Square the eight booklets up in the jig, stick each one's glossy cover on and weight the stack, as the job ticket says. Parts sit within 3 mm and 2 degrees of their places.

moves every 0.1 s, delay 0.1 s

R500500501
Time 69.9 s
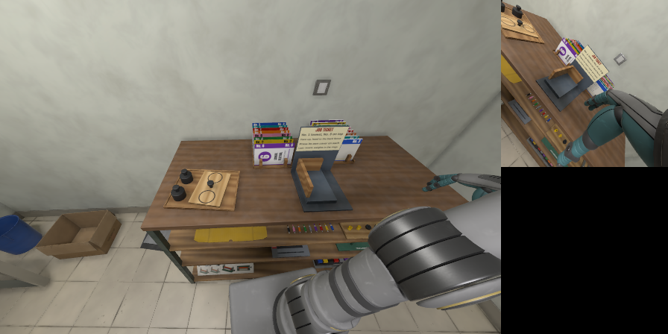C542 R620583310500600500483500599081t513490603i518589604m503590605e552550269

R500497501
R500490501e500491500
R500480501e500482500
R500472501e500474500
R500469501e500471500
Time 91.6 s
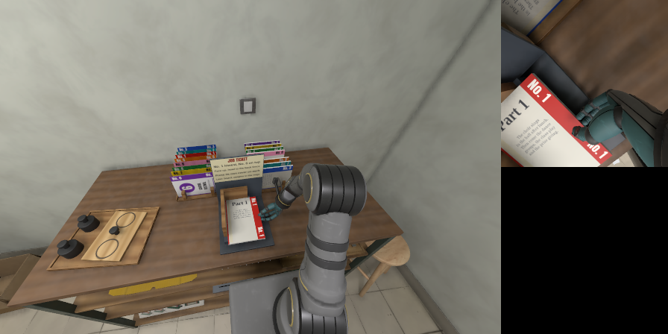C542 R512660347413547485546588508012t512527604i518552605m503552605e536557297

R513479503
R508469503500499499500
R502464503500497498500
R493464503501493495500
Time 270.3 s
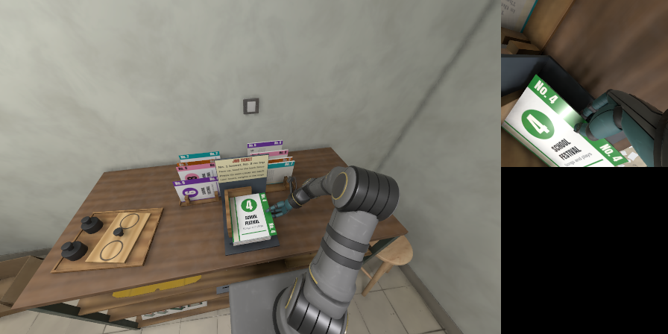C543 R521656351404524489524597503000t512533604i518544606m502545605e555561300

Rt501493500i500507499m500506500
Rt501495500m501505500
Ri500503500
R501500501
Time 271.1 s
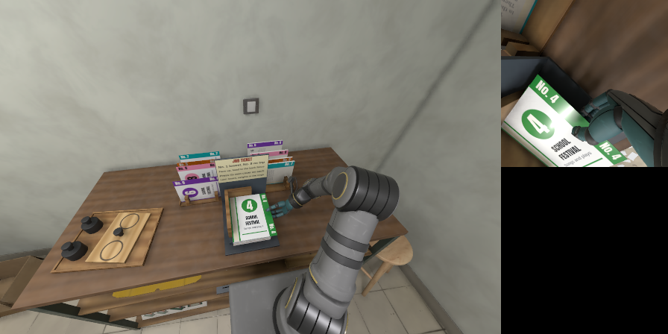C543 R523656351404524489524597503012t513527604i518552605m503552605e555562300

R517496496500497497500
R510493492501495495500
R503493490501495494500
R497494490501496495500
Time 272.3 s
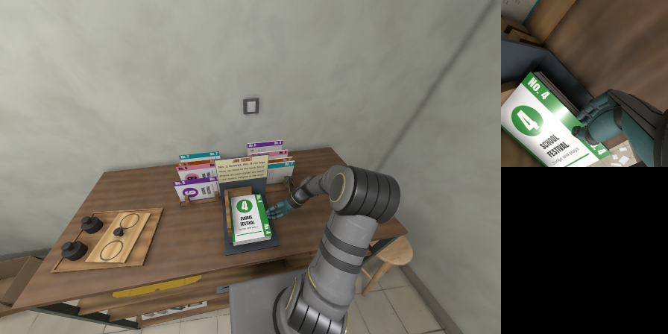C543 R521654348406531484530595506012t513527604i518552605m503552605e552558297

hold
hold
hold
R504498501
R509495502500500499500m500500501
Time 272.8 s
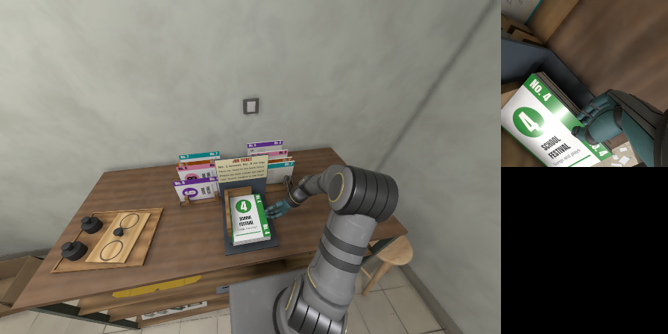C543 R520654348406531484530595506013t513527604i518552605m503552605e551558297

R509487502500500496500
R506480501501500492500
R497476500502500489500
R489478499502500487500
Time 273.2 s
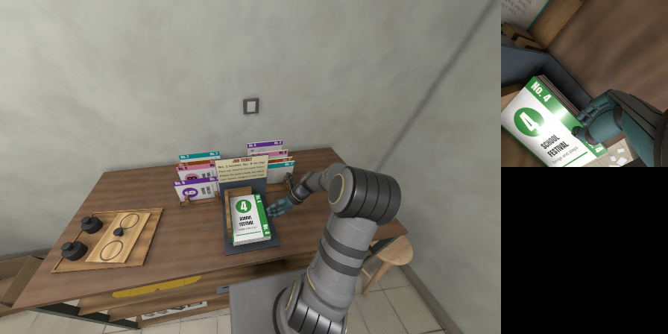C543 R522650349408536484535593506013t513527604i518552605m503552606e550557295

R478485498503500485500
R468492498503499482500
R458497496503500479500
R452500496504500477500
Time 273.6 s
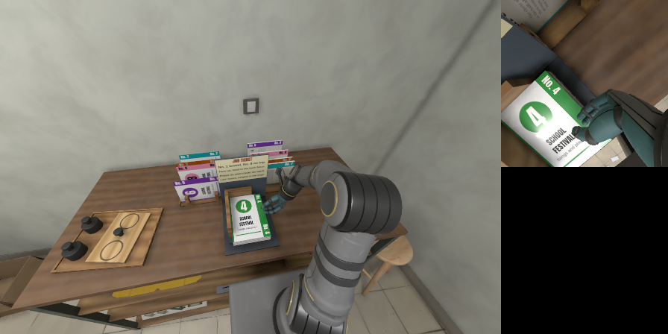C543 R515646348416551485551586509013t513527604i518552605m503552606e543552288

R448500495504500475500
R448501495505500475500
R454501496505500478500
R462502497504500483500
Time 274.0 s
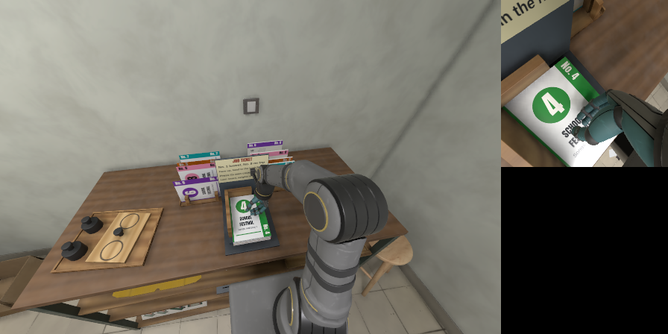C543 R500647347432573488572569512013t513527604i518552605m503552606e535551285

R474508499503500488500
R485514499
R493518500501501496500
R498518500
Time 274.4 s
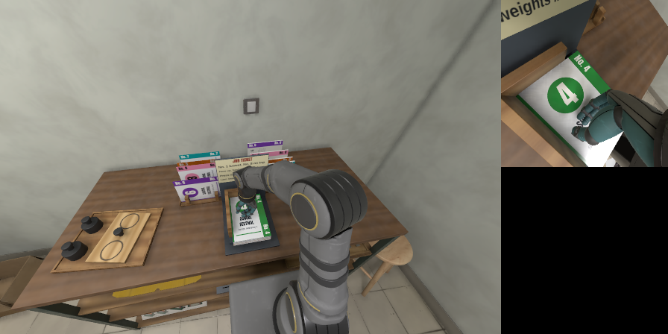C543 R492650346443581490580558514013t513527604i518552605m503552606e531552288

R499514500
R500508500500500500500m500501500
Rm500504501
Ri500503501m500506502
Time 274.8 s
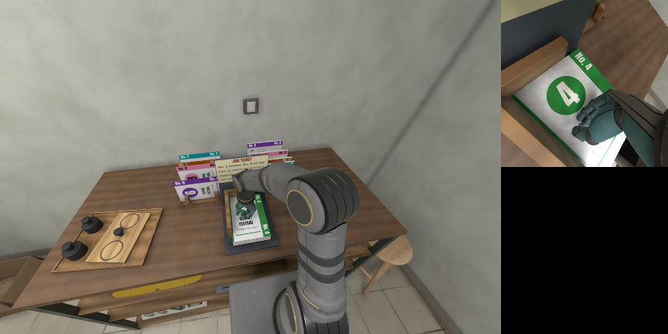C542 R487653346444582491581557514008t513527604i517549604m503547603e525553290

Ri501504501m500507502
Ri501505501m500509503
R498504500i501506502m500510504
R498495500m500511504
R499484501i500506502m500511504
R501471502500499501500i500506501m500510503
R505460505501498500500i500501500m500504501
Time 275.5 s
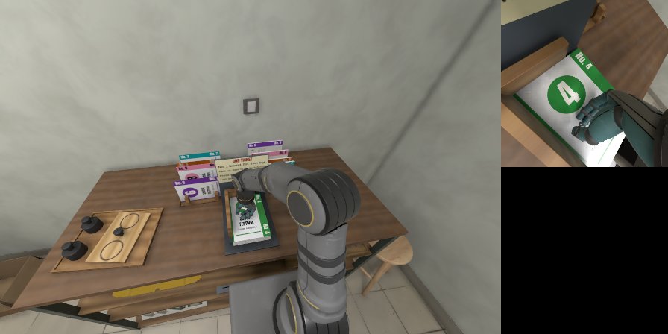C543 R491652346444582490581557514014t513527604i518553606m504554606e530553290

R512460510504495498500i500498499m500497499
R519465518506492497500i500497499m500494498
R529473527509487495500
R538478535512483494500
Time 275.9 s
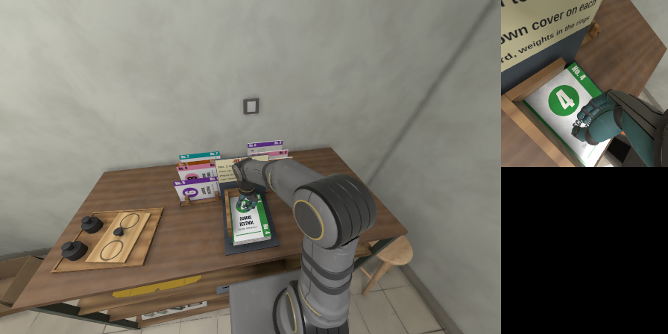C543 R494640349446583491581555519015t513527604i518553605m504555606e531550283

R547482540515478492500m500499500
R553484543517474492500
R554486543518472492500
R553488542518471493500
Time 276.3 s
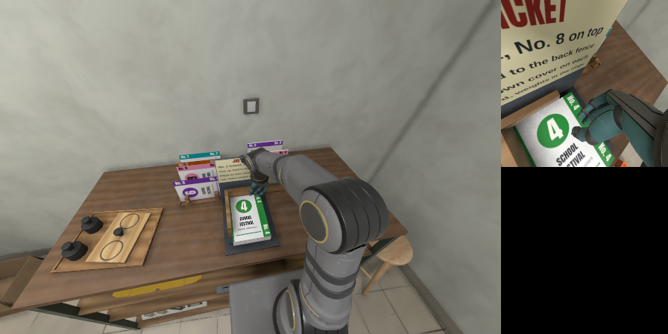C543 R508634360454588493578545544013t513527604i518552605m504552605e533550282

R547489542519471495500
R541490543519470497500
R533490546519470498500
R526489549520471499500
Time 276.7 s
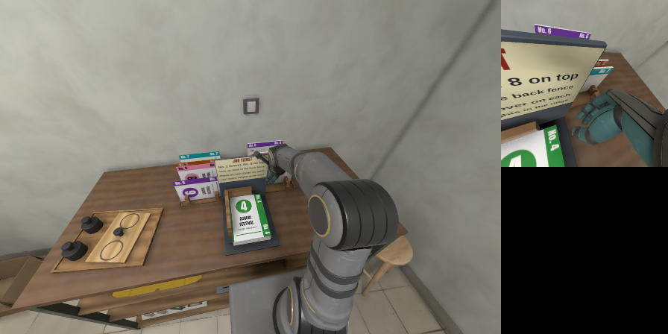C543 R523630374461592497561529574013t513527604i518552605m504552605e536550282

R518489552520471501500e529512527
R512490554520470503500
R508492556519470505500
R505493556518471507500
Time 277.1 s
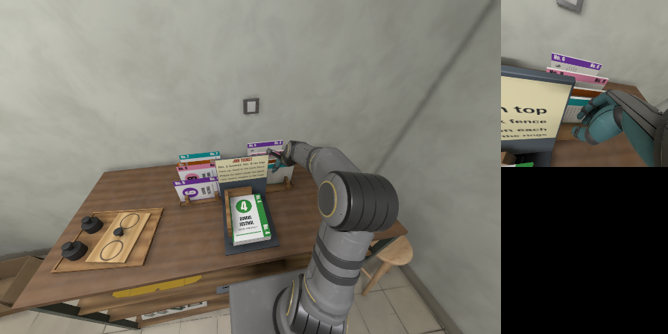C543 R530627390461592503533511594013t513527604i518552605m504552605e544553290

R504495552517473508500
R503497546515476508500
R502499536511481507500
R501500526508486505500
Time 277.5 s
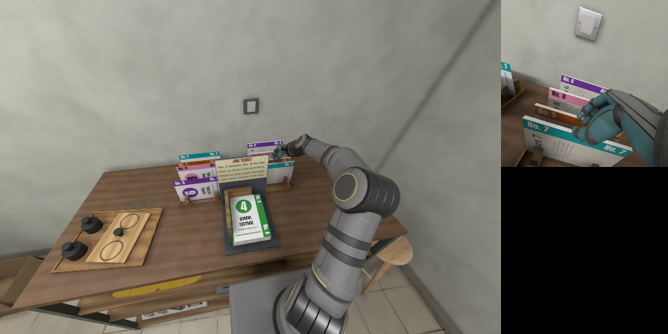C543 R526626406453588505503495600013t513527604i518552605m504552605e554565302

R500500515
R500500507503496502500
hold
hold
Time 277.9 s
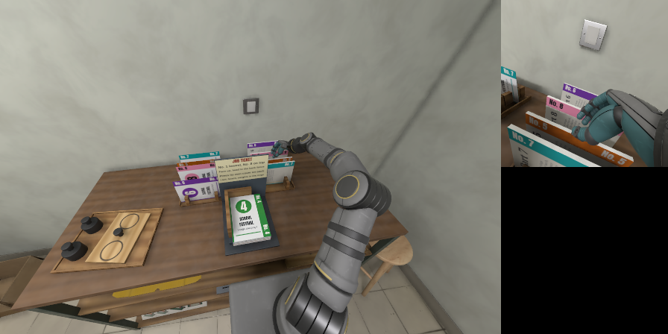C543 R526626412449586505491488599013t513527604i518552605m504552605e559573308

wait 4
R499500500
hold
hold
R500507500
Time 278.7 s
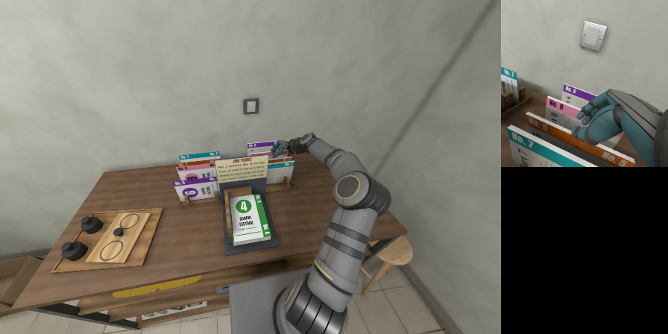C543 R526626412448585506491488599013t513527604i518552605m504552605e559574308

R500515500
R500521500
R500522500
R500521500
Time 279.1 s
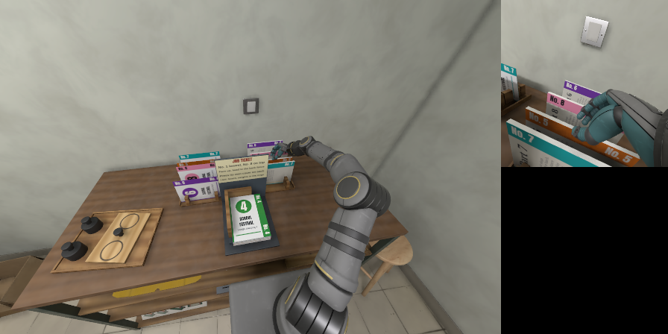C543 R526630412448585506491488599013t513527604i518552605m504552605e560575308

R500519500
R500513500500500499500
hold
hold
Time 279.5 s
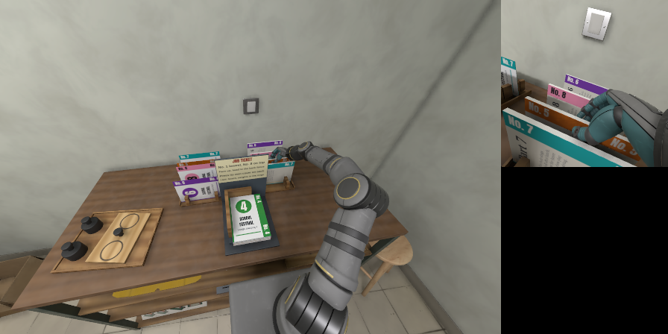C543 R526636412449586506491488599013t513527604i518552605m504552605e561577310

Rt500500501
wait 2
Rt500503500i500498500m500497500
Rt500506500i500496500m500495500
Rt500506500i500496500m500495500
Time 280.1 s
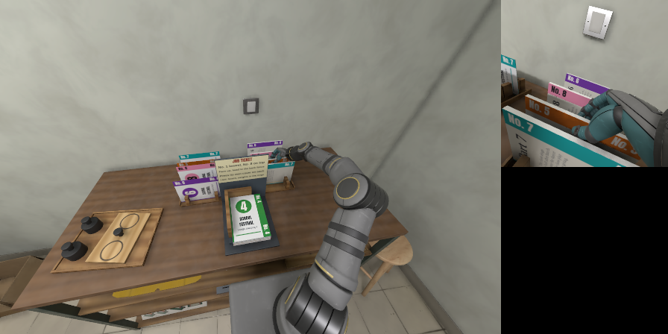C543 R526636412449586506491488599010t513528605i518551605m504551605e561577310

Rt500506500i500496500m500495500
R500500500t500501499i500496500m500500499
Ri500495500m500500499
Rt501518493i499491496m500494497
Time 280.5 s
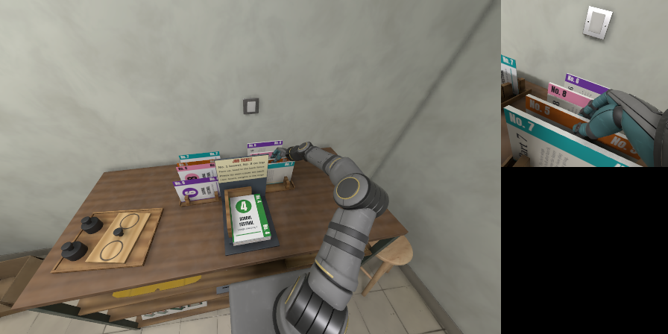C543 R526636412449586506491488599005t513531605i518548606m504548605e561577310

Rt504533484i498483491m500488495
R500498500t506542473i498477485m501485492
R500489500t506539474i497476485
R500477500t506538475
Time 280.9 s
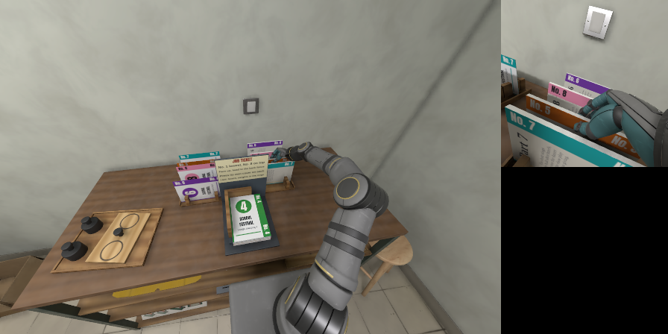C543 R526636412449586506491488599000t512534604i519547605m501547605e561577310

R500462500m503485492
R501449501
R504435505499502500500
R509427508499505500500
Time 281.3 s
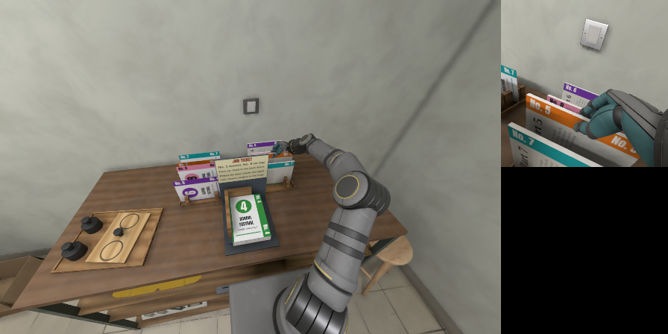C543 R526624412449586506491488599000t513534604i518547605m504547605e559574308

R514424510497508500500
R519428508496511500500
R522440502494513500500
R525454494492514500500
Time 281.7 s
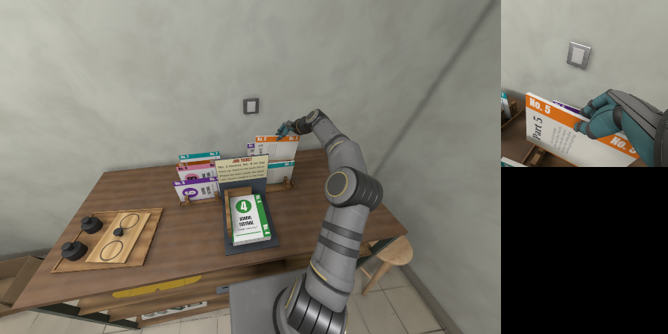C543 R530601415450586507499491600000t513534604i518546605m504547605e553570308

R529470483488516501500
R533481472485517502500
R538495460481519504500
R541505451478521505500
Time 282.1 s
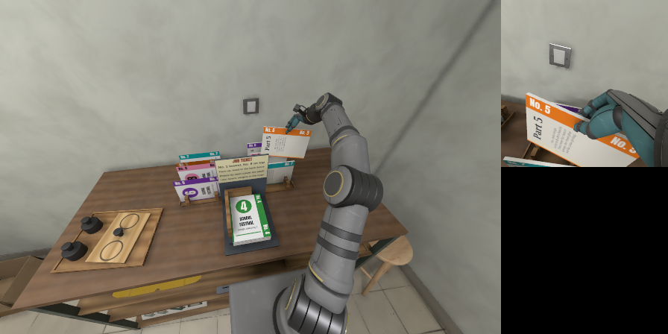C543 R540592410450586505517504599000t513534604i518546605m504547605e550567306

R540516446476522507500i498476486m500484490
R537522444476522508500
R530528445476521510500
R523531446476521511500
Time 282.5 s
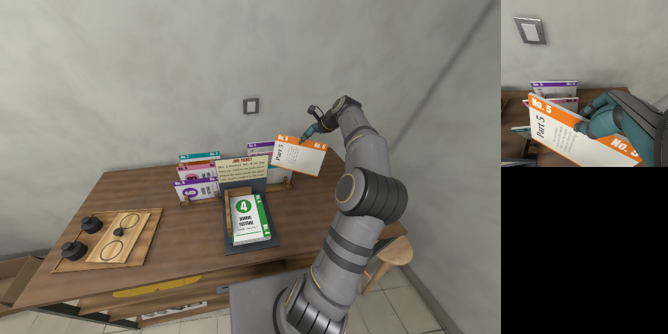C543 R551596393443582496538530588000t513534604i517546605m504547605e551560296

R512533449476521513500
R502533452477521514500
R492533455478521516500
R485534457480522517500
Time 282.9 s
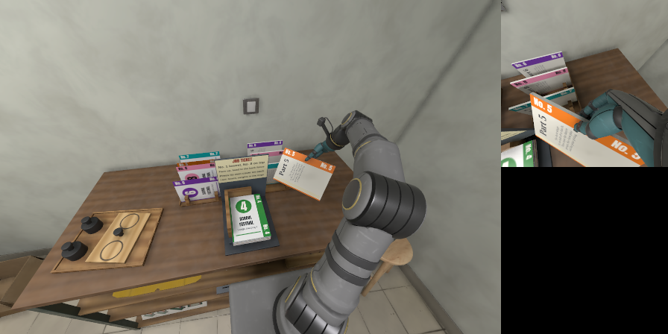C543 R555607377430571492549556567000t513534604i517546605m503546604e549555289

R479534459481522518500
R474534461482522518500
R470534462483521520500
R466535464484521521500
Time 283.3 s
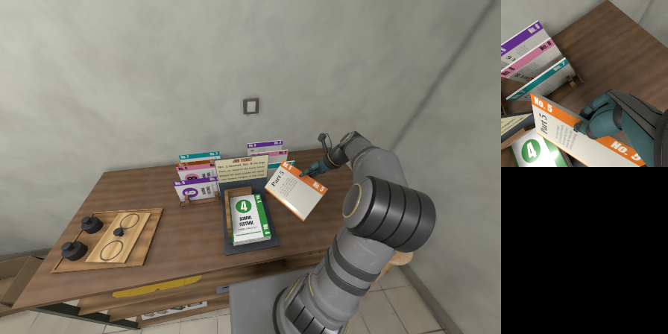C543 R548617364416555498549577541000t513533604i517546605m503546604e546552283

R464535465486522522500
R462535466487522522500
R461536468489523522500
R460536470490523522500
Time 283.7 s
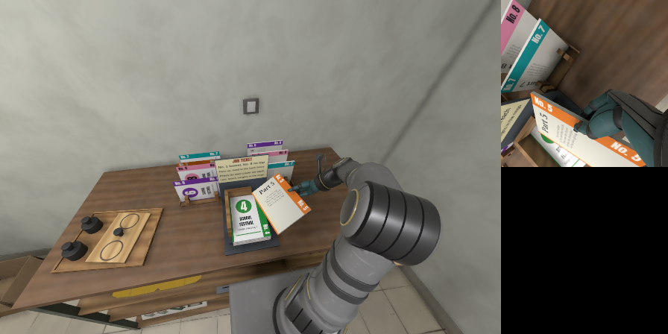C543 R536628353407534512536592518000t513533604i517546605m503546604e542550278

R461533474492521521500
R465530478494519519500
R472523484496515515500
R480518489497511511500
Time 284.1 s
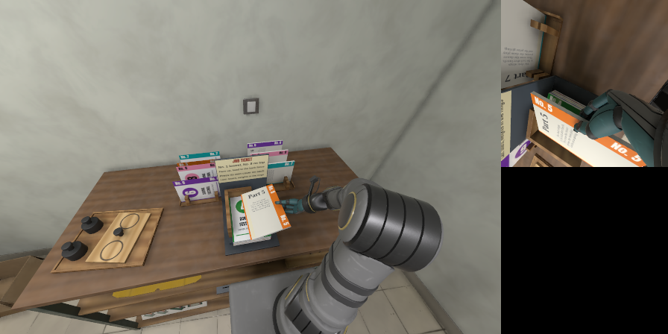C543 R523638346406514532516599504000t513533604i517546604m503546604e540549277

R488510493498507507500
R494505497
hold
hold
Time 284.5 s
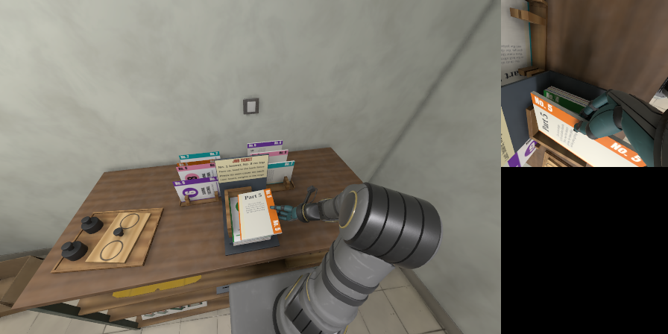C543 R519641344408508539509600501000t513533604i517546604m503546604e541550277

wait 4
R501499501
hold
hold
hold
R498505507501500498500
R495511514501500495500e510504509
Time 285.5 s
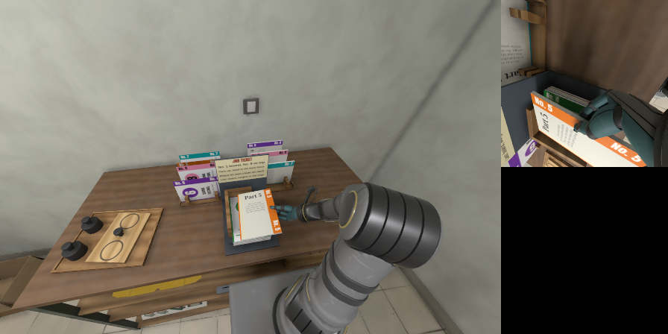C543 R519641344408508539509600501000t513533604i517546604m503546604e541550278

R494516518501500493500
R494519518501500492500
R496521513501500491500
R497524507501500490500
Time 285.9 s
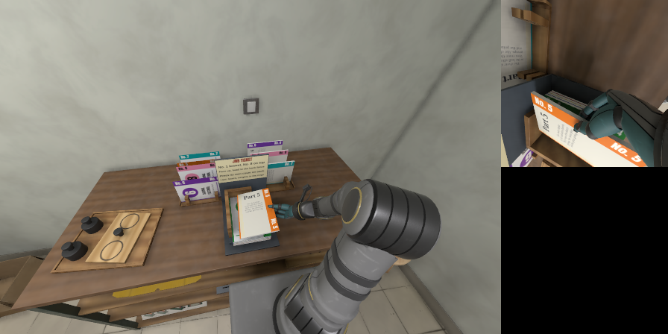C543 R518645348409513539515599502000t513533604i517546604m503546604e544551281

R499524503501500490500
R500522501501500491500
R500515500500500493500
R500509500500500496500
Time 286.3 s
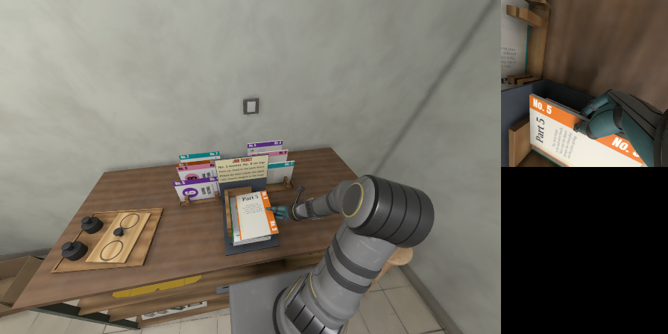C543 R517653350411522539525597503000t513534604i517547605m503546604e547553285

hold
Rt505537476i499474485
R500500500500500499500
hold
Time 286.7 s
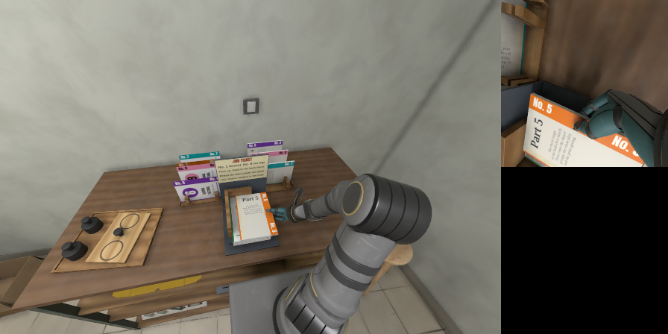C543 R517656350411525539528596504000t514534604i517548605m503546604e547553286

hold
Rt503529485i499480490m501488494
Rt501511496i500493497m500496498
R500500501t500499500i500501500m499500500
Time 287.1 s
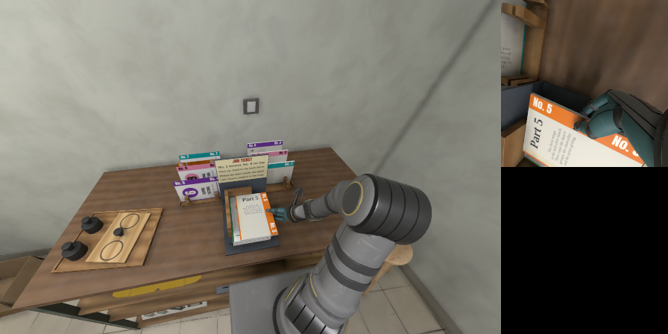C543 R517655350411525539529596504000t514534604i517548605m504547605e547553286

Rm499501500
Rt500498500i499501500m500501500
Rt500498499i500502499m500502499
Rt500496499i500504499m500504499
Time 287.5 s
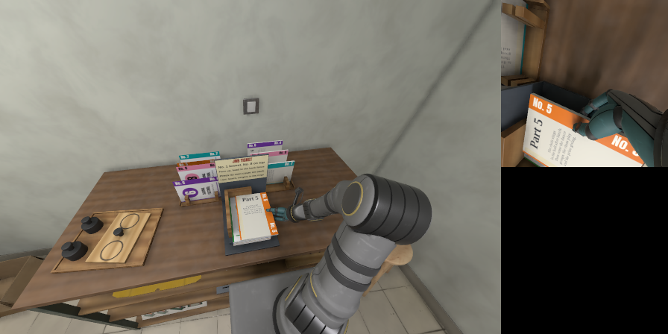C543 R517655350412525539529596504005t514532604i517550606m504548605e547553286

Ri500503500
Rt500496500i500501500m500501500
R503500501500499500500t499498501i500499501
R506500502499497500500m500500501
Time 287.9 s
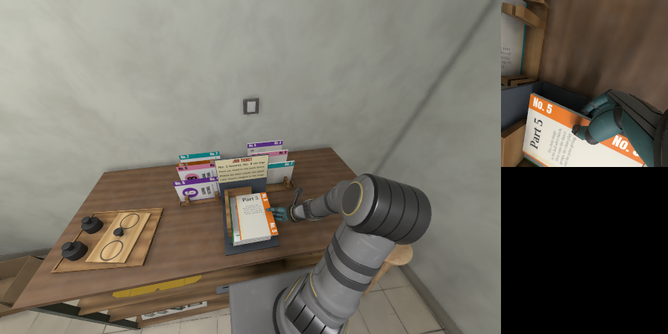C543 R517656350412525539529596504012t514528604i517553605m504552604e547553286

R510500503498493500500i500499500
R512500505497489500500
R514500505495484500500
R516500505494482499500
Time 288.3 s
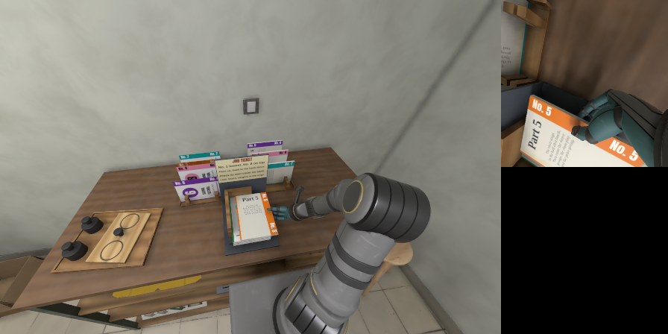C543 R519656351409526533529596504012t513527605i517552605m504552605e548554287

R515499502494482498500
R511497499495483498500
R507494495496483498500
R505491492496482498500
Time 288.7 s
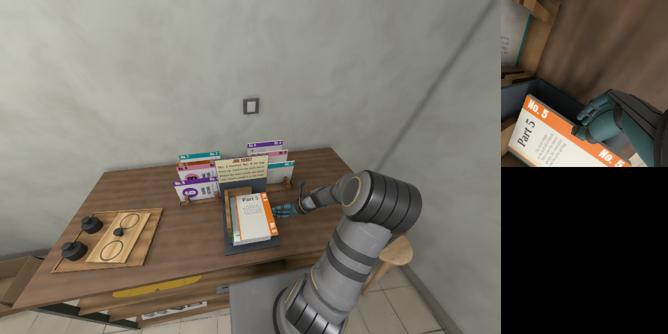C543 R524655351405528514529596504012t513527605i517552605m504552605e551557291

R501492492496483498500
R498494494496485499500
R494496496496487499500
R492498498497489499500
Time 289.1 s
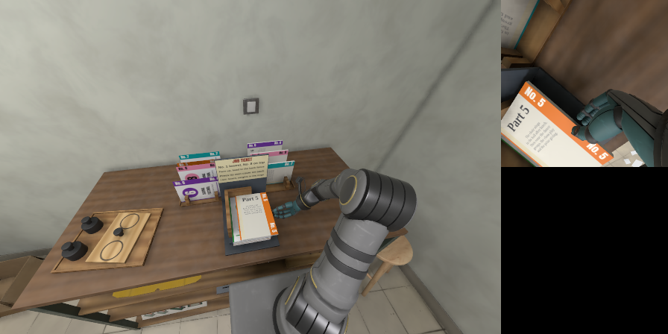C543 R524653348405530495530595505012t513527605i517552605m504552605e550557293

R488499499498492499500
R485499499498495500500
R482500499
R481500500
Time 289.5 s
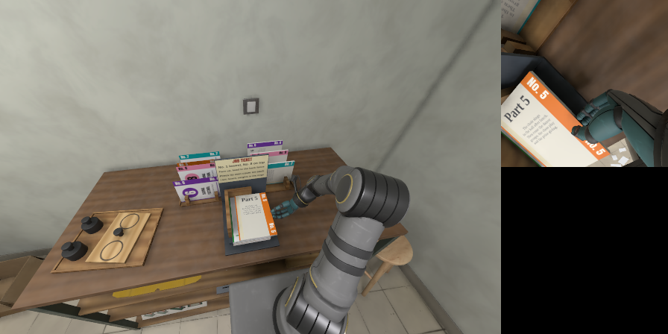C543 R521653347406531485531595506012t513527605i517552605m504552605e549558295

R483500502
R486500504
hold
hold
